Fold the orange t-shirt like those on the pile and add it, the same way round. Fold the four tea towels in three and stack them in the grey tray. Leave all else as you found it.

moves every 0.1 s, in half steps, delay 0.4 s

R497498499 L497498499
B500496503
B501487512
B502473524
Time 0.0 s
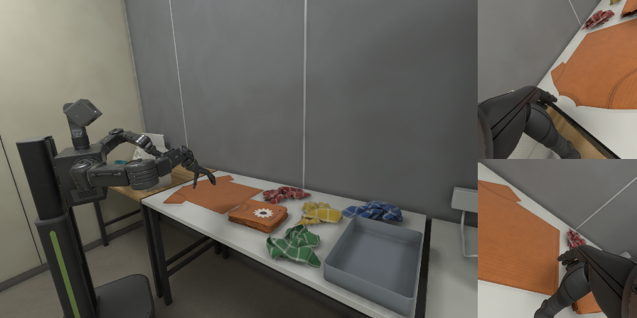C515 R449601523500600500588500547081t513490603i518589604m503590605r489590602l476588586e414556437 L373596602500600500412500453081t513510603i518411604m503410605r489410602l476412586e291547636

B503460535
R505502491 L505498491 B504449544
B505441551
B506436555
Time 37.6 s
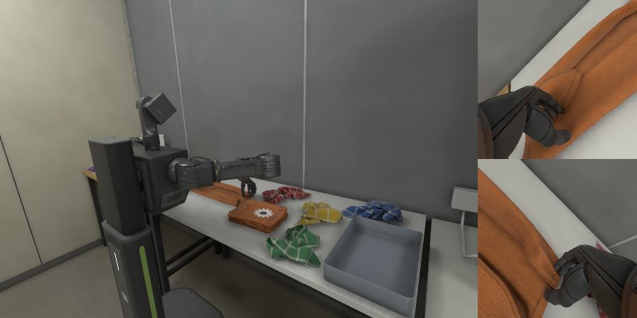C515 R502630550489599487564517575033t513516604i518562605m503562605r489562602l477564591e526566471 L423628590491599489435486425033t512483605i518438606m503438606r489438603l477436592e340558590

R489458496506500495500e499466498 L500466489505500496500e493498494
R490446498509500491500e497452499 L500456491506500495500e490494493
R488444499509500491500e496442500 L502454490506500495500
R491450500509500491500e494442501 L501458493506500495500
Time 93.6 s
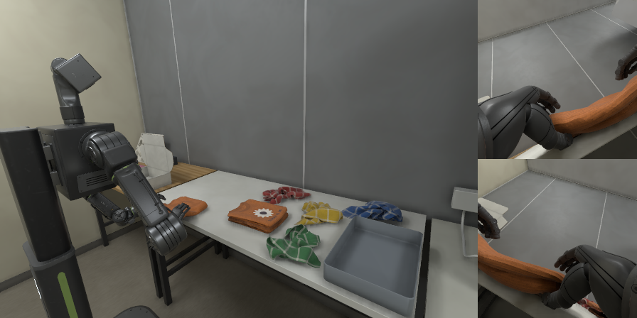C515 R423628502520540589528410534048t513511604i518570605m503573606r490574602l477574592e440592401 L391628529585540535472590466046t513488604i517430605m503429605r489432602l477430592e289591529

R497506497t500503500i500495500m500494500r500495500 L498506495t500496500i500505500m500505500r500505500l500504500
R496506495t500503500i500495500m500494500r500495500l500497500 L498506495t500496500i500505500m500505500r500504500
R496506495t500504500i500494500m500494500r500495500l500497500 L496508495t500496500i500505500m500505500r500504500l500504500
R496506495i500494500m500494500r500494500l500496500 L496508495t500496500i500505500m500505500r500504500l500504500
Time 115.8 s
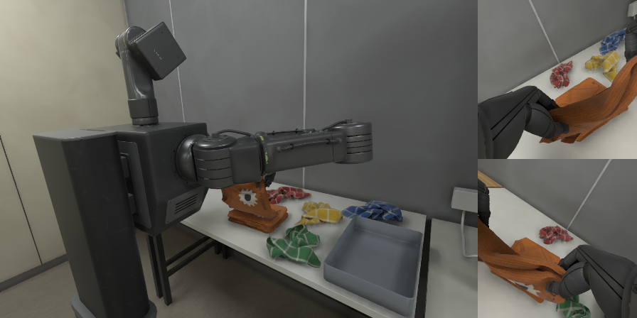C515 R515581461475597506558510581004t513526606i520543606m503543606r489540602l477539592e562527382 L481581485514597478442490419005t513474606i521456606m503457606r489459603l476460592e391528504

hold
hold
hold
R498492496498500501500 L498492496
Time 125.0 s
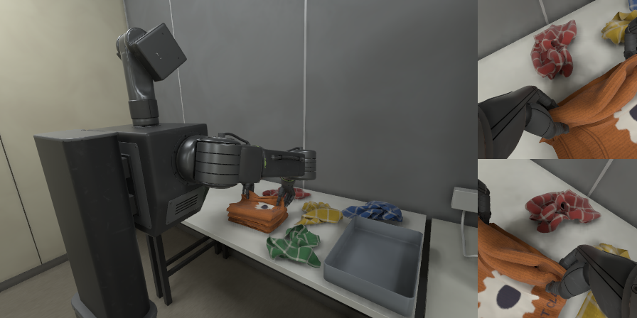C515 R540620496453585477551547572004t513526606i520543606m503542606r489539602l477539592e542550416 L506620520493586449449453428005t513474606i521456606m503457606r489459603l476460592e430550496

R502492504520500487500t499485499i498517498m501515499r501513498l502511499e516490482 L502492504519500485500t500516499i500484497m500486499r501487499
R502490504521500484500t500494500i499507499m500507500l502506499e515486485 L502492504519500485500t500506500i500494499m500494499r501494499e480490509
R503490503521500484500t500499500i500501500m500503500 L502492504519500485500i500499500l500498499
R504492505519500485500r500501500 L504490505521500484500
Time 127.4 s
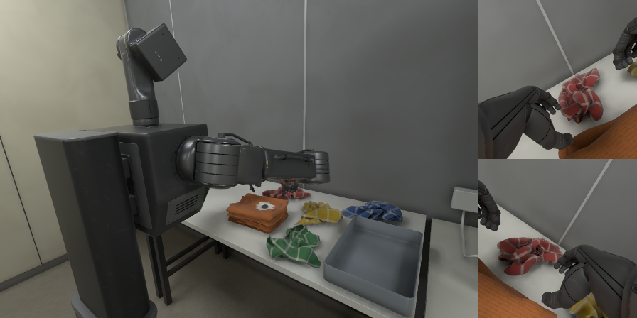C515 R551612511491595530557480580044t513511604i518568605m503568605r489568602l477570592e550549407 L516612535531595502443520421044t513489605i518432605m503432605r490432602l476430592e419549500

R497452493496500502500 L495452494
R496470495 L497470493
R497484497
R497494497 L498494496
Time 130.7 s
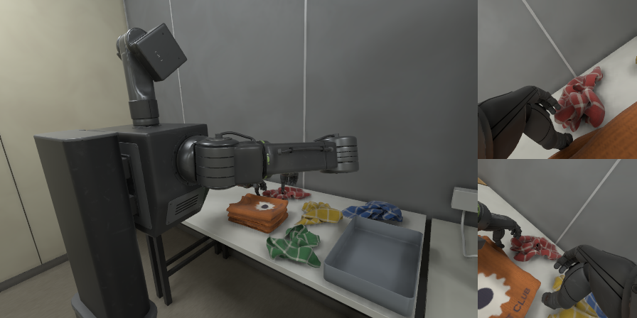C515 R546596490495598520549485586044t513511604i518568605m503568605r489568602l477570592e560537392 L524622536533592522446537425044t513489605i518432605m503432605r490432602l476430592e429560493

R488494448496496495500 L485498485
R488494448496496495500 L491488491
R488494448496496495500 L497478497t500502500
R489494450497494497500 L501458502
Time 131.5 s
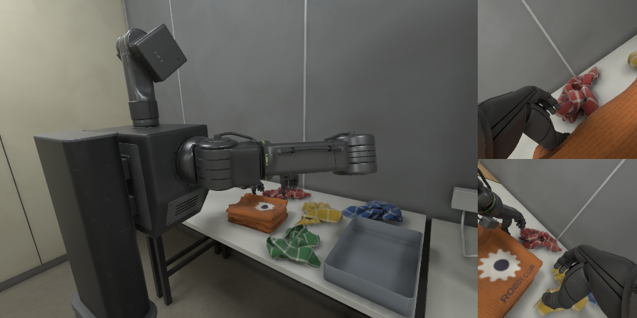C515 R543594473498599516545487589044t513511604i518568605m503568605r489568602l477570592e563534379 L520620531533592522446537425044t513489605i518432605m503432605r490432602l476430592e423561495

R490494458496496495500 L481446482495510513500
R488494459496496495500 L463448462493514518500
R489494461496496495500 L444452444490516522500
R491496465497496497500 L428454427490518522500e441444524
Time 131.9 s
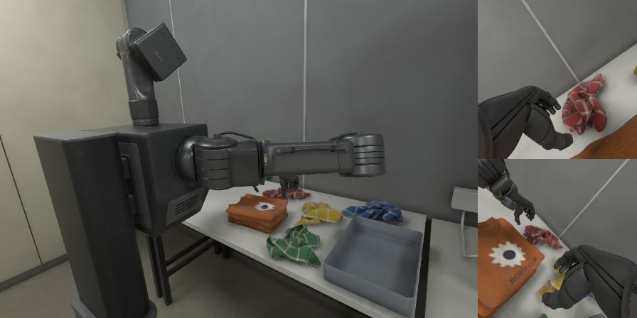C515 R542594466498599514542488590044t513511604i518568605m503568605r489568602l477570592e564533373 L521611532532592522446537425044t512489604i518432605m503432605r490432602l476430592e422555497

R492496466497494497500 L419456416490518522500e433444521
R491496471497494497500 L415460413490516522500e439448516
R492496473495494498500 L419466416490516522500e444450512
R495498478494496496500 L430470426491516524500e459460507
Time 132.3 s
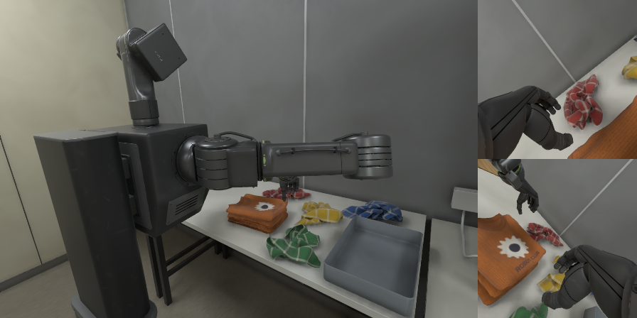C515 R541593459500599512539489591044t513511604i518568605m503568605r489568602l477570592e564533367 L515603526525595517437529428044t512489604i518432605m503432605r490432602l476430592e417547501

R495498483 L444478442490516522500e469462505
R497498488497498497500 L463486462492512517500e486476502
R497498493499498498500 L480492480
hold
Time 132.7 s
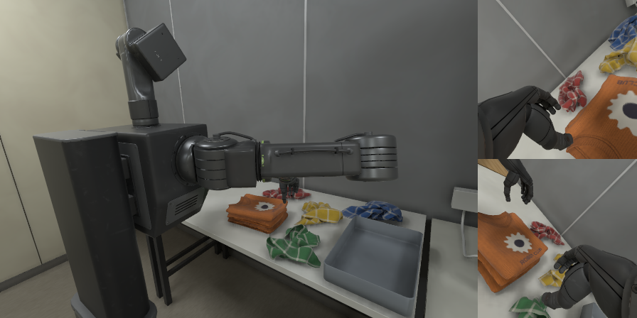C515 R540593455501600510536490593044t513511604i518568605m503568605r489568602l477570592e564532363 L502596512515598510428518432044t512489604i518432605m503432605r490432602l476430592e407539504

hold
hold
hold
B502500498
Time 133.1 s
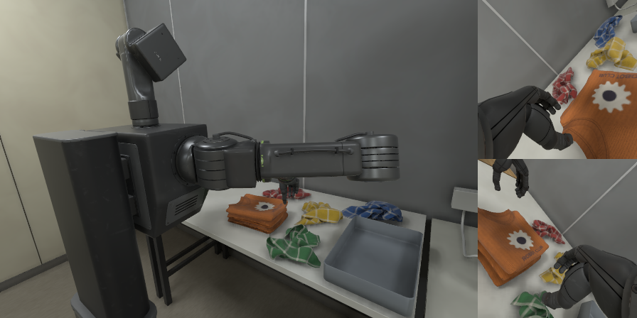C515 R539593453503600508535491593044t513511604i518568605m503568605r489568602l477570592e564532362 L496594506507600506423509437044t512489604i518432605m503432605r490432602l476430592e403534504

B509500494
B519500488
L501502502 B530500481
B538500475
B545500470
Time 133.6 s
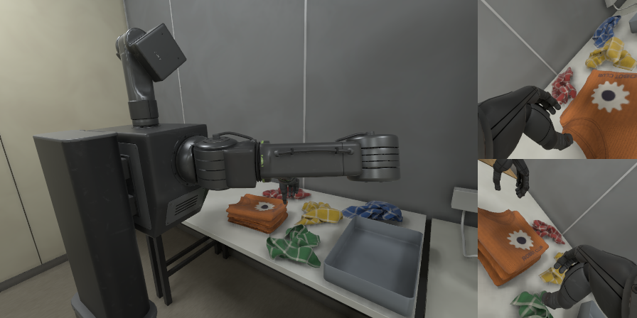C515 R540592453503600508535491593044t513511604i518568605m503568605r489568602l477570592e564532362 L498594506507600506423509437044t512489604i518432605m503432605r490432602l476430592e404534506

B550500467
B554500464
B555499464
B553499464
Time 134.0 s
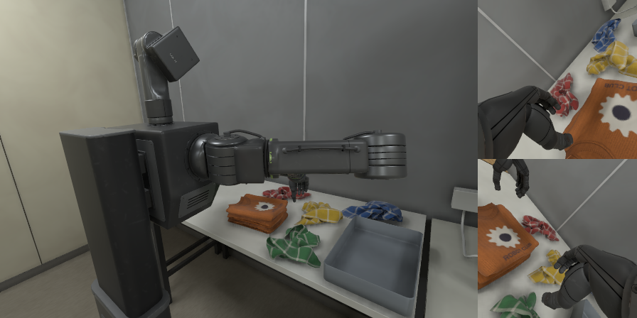C515 R554593458503600508542491590044t513511604i518568605m503568605r489568602l477570592e572532366 L515594514507600505419509443044t512489604i518432605m503432605r490432602l476430592e422534519

B550499467
B545500470
B539500475
B530500480
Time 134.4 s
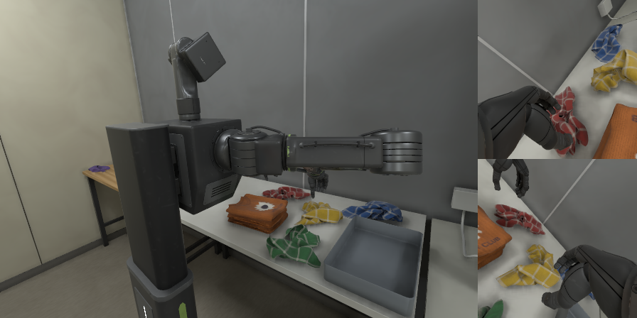C515 R575593463504600507551491586044t513511604i518568605m503568605r489568602l477570592e583532369 L542594523508600504413509451044t512489604i518432605m503432605r490432602l476430592e450534538

B520500486
B510500493
hold
hold
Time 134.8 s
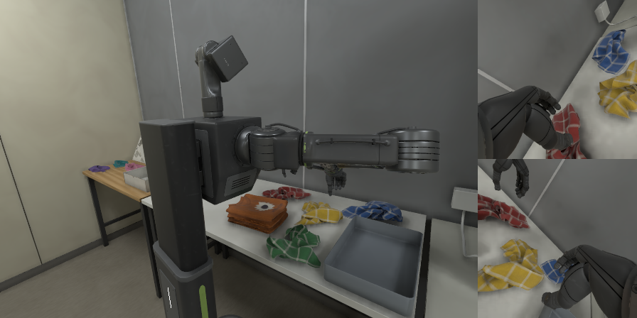C515 R591593466505600507557491581044t513511604i518568605m503568605r489568602l477570592e591532371 L563594528508600503410509458044t512489604i518432605m503432605r490432602l476430592e471534550

hold
hold
hold
hold
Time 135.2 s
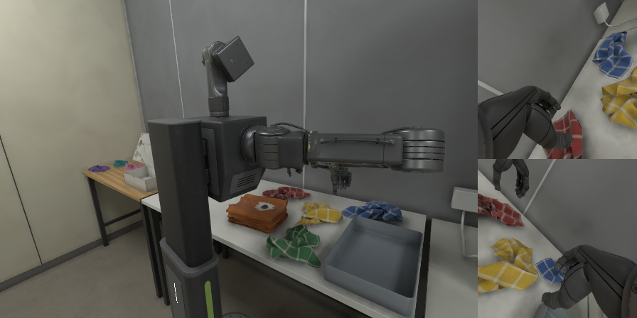C515 R593593465505600507558491581044t513511604i518568605m503568605r489568602l477570592e592532371 L566594528508600503409509459044t512489604i518432605m503432605r490432602l476430592e475534552

hold
hold
hold
hold
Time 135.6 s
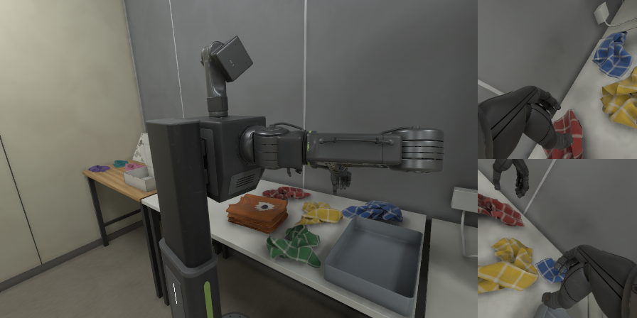C515 R593593466505600507558491581044t513511604i518568605m503568605r489568602l477570592e592532371 L566594528508600503409509459044t512489604i518432605m503432605r490432602l476430592e475534551

L499504518500504500500t500499500i500501500m500501500r500501500l501502500
L500508535500510500500t500495500i500505500m500505500r500505500l501506500
L502516558499514503500
L503520575499516503500t500495500i500505500m500505500r500505500l500505500
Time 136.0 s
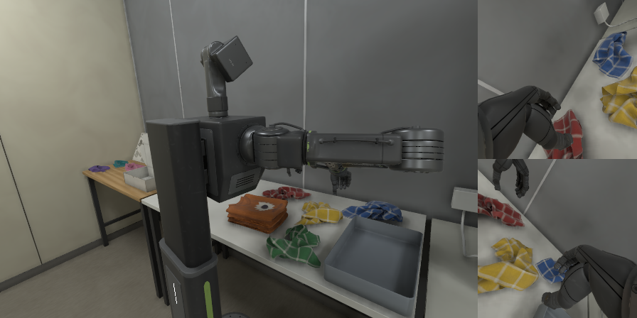C515 R593593465505600507558491581044t513511604i518568605m503568605r489568602l477570592e592532371 L565594528508600503409509459044t512489604i518432605m503432605r490432602l476430592e475534552

L504522588499516503500t500499500i500500501m501500500
L506524596500514500500t500493499i500503500m500501500
L505528599500514500500t500499500i500502500m500502500
L502530598501514502500t500494499i500504499e502500499
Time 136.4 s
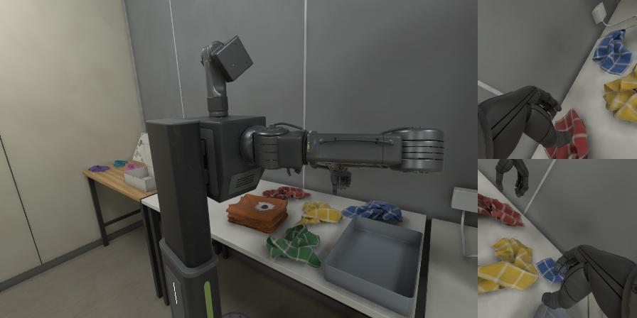C515 R593593465505600507558491581044t513511604i518568605m503568605r489568602l477570592e592532371 L566596534507600503407508464036t513485605i518437605m503437605r490437602l477435592e473534552

L500532590501516502500t501487497i500508498m500504499e512498497
L500532579501514502500t500501500i500499500m500500501e515504495
L498536569500514500500i500497501m500499501
L496542561501512502500
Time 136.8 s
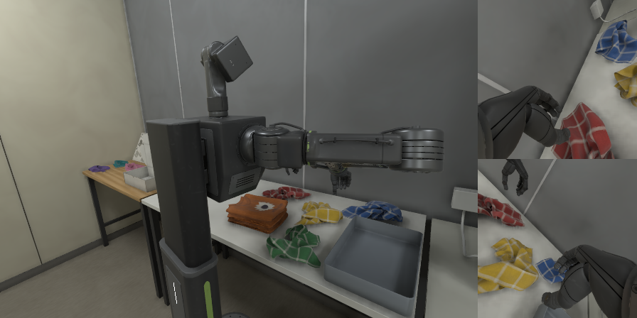C515 R593593465505600507558491581044t513511604i518568605m503568605r489568602l477570592e592532371 L567601549506600501404506472030t513481604i518439605m503439605r490439602l477437592e471534553

L495550553501512502500
L493556549501510502500
L494558544501510502500
L494556540501510502500
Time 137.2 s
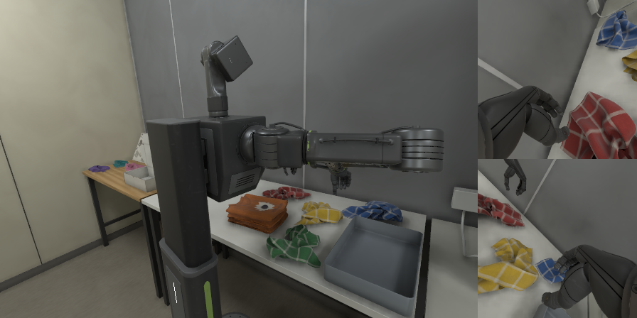C515 R593593465505600507558491581044t513511604i518568605m503568605r489568602l477570592e592532371 L567606562505600500402505480028t513480604i518440605m503439606r490439602l477437592e472535552

L492550532501512502500
L494542525501512502500
L496526515
hold
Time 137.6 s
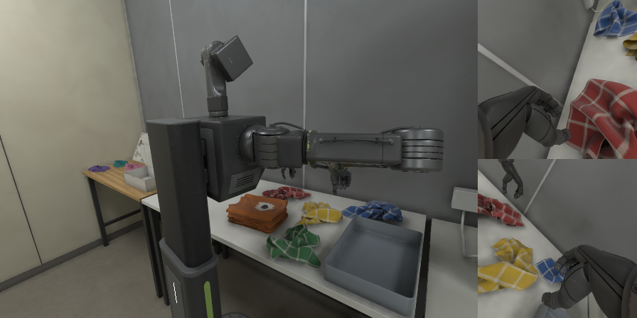C515 R593593466505600507558491581044t513511604i518568605m503568605r489568602l477570592e592532371 L566616571503600500401503487030t512482604i518439606m503439606r490439602l477437592e475544550

hold
hold
hold
hold
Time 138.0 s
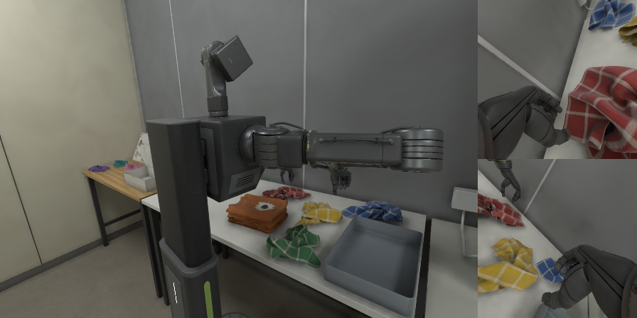C515 R593593466505600507558491581044t513511604i518568605m503568605r489568602l477570592e592532371 L565622574502600500400502492030t513482604i518439606m503439606r490439602l477437592e477550548

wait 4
L499506498
L500516500
L502528499
L504536500
L504538500
L504536500
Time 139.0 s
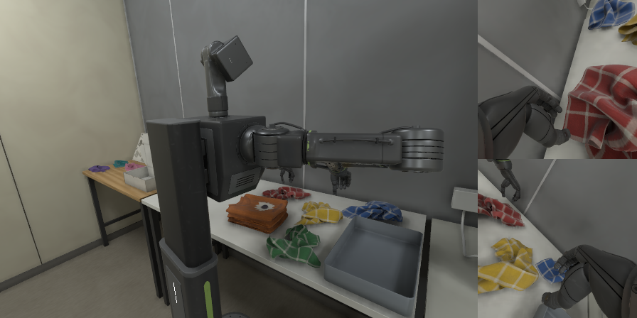C515 R593593465505600507558491581044t513511604i518568605m503568605r489568602l477570592e592532371 L566623574502600500400502492030t513482604i518439606m503439606r490439602l477437592e478551548

L502530499
L499524498
L497518497
L497512499
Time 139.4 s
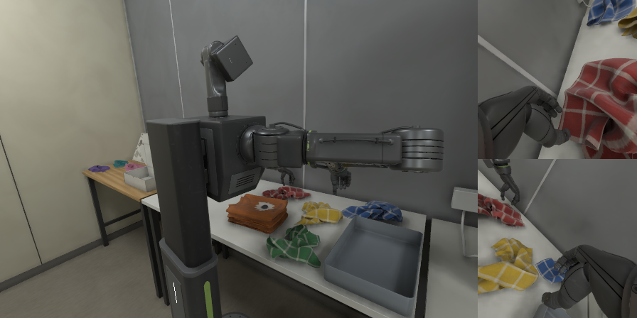C515 R593593466505600507558491581044t513511604i518568605m503568605r489568602l477570592e592532371 L566627575502600500400502492030t513482604i518439606m503439606r490439602l477437592e480554546

hold
L497502499
hold
Lm500500499
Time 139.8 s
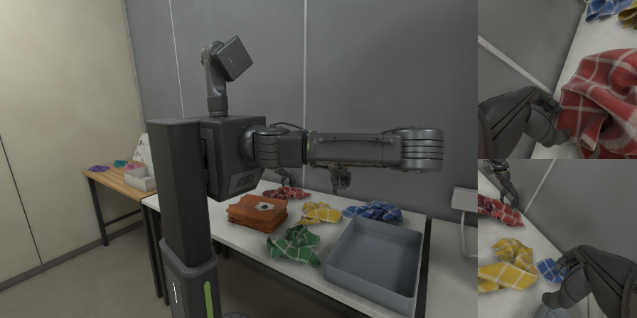C515 R593593465505600507558491581044t513511604i518568605m503568605r489568602l477570592e592532371 L567632575502600500400502492030t513482604i518439606m503439606r490439602l477437592e483558543

hold
Lt500500501
Lt500496501i500506500m500504501r500504500l500505500
hold
Lt500494500i500506500m500505500r500504500l500505500
Lt500493500i500506500m500506500r500504500l500505500
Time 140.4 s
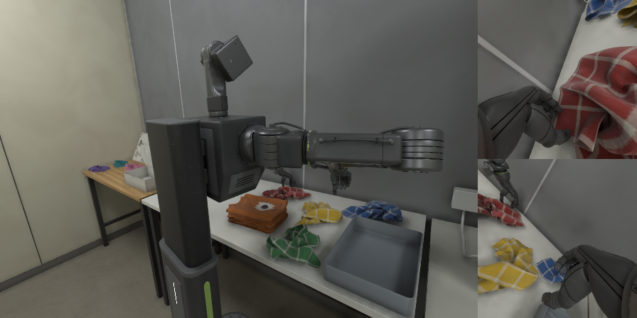C515 R593593465505600507558491581044t513511604i518568605m503568605r489568602l477570592e592532371 L567633575502600500400502492030t513482604i518439606m503439605r490439602l477437592e483558543

Li500506500m500506500r500504500l500505500
Lt500494500i500506500m500505500r500504500l500505500
Lt500493499i500507499m500506499r500504500l500505500
Lt500493500i500507500m500506500r500504500l500505500
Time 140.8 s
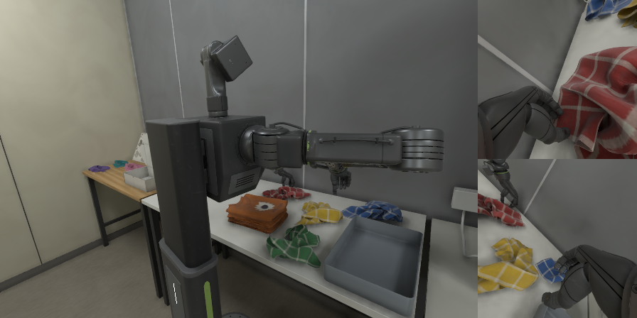C515 R593593465505600507558491581044t513511604i518568605m503568605r489568602l477570592e592532371 L567632575502600500400502492021t513479605i518445606m503444605r490443602l477442592e483558543

Lt500494500i500506500m500505500r500504500l500505500
Lt500495500i500506499m500505500r500504500l500505500
Lt501493500i500506498m500506500r500504500l500505500
Lt501493500m500506500r500504500l500505500
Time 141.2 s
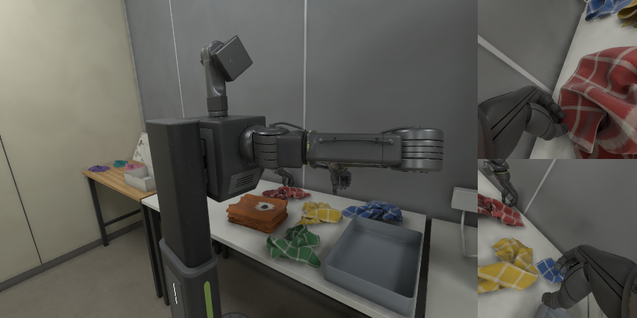C515 R593593465505600507558491581044t513511604i518568605m503568605r489568602l477570592e592532371 L567633575502600500400502492005t512471605i518454606m503452605r490448602l477450592e483558543

Lt501492499m500506500r500505500l500505500
Lt501491497i499504499m500502499r500509500l501504500
Lt502484495i499509497m500504498r500507500
Lt502479492i498512495m501504497
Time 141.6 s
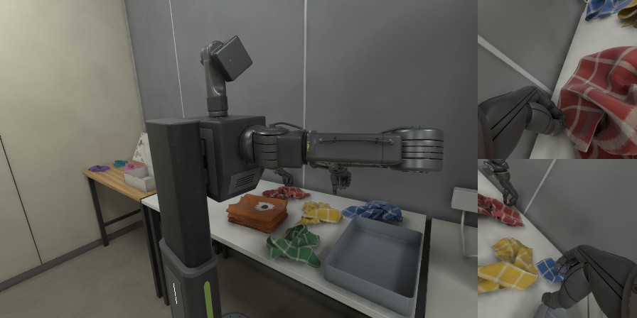C515 R593593465505600507558491581044t513511604i518568605m503568605r489568602l477570592e592532371 L567632575502600500400502492000t512467606i518459605m503457606r490453602l476455592e483558543

Ll500501500
Lm501504498
hold
hold
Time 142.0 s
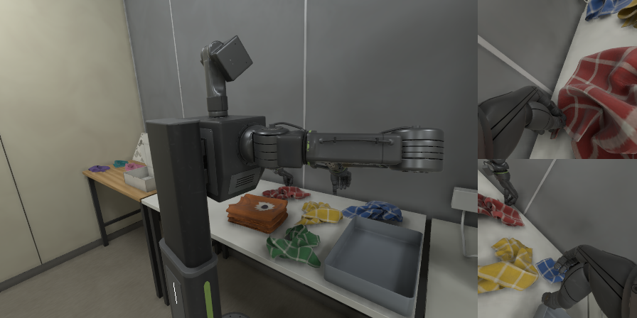C515 R593593465505600507558491581044t513511604i518568605m503568605r489568602l477570592e592532371 L567633575502600500400502492000t511463605i519459605m503461605r490461602l477460592e483558543

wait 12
L495496498
L494488496
L494478496
L495470494
L494462492t503481493m500504498e486468517
L493456490e482464519
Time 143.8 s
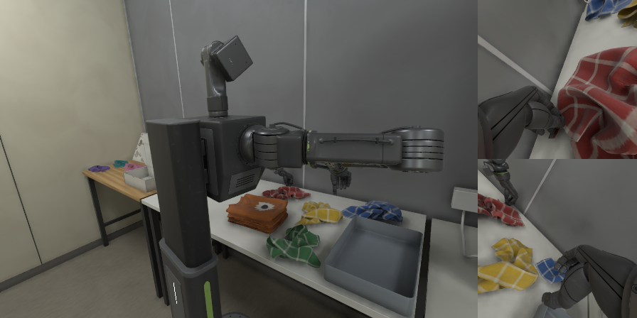C515 R593593465505600507558491581044t513511604i518568605m503568605r489568602l477570592e592532371 L567633575502600500400502492000t511463605i515457605m504461605r490462602l477460592e483558543

L490448487499498498500t501498499i503501500m499497500r500497500l500498500e476454524
L486438482499496498500t501500499r500496500l500496500
L482426475501494497500
L477418469501494497500t501497499i500503499m500499500
